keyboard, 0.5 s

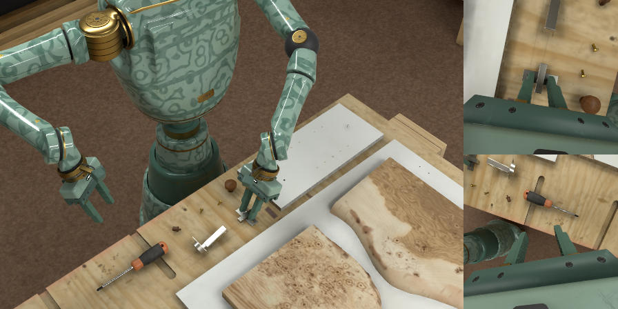R -325 1207 936, 35 93 -13, -32 -1 -95, 50. L 24 1354 1038, -31 91 -28, -65 1 76, 25. Base. Camera 2274, -1 74 68, 100 1 0

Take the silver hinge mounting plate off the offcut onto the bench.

L> r20 q2 x6
